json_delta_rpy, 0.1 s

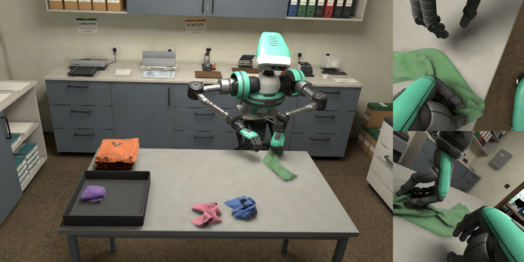R 473 -236 60, 28 21 -94, 75 57 35, 26, tips 15 27 124, 21 67 125, 4 67 125, -13 68 121, -27 70 110. L 445 -85 28, -37 36 -86, -61 61 52, 2, tips 16 -38 125, 21 -56 127, 4 -54 126, -13 -53 122, -28 -55 110. Base. Camera 2064 -1026 1012, -87 23 -44, 24 97 3

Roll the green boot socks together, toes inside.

{"left": {"position": {"x": 1.0, "y": -0.6, "z": 0.1}, "rotation": {"roll": -1.7, "pitch": -1.6, "yaw": 0.0}, "grip": 0.08, "middle": {"middle_x": 0.2, "middle_y": -1.5, "middle_z": -0.2}, "ring": {"ring_x": 0.0, "ring_y": -1.1, "ring_z": -0.3}}}
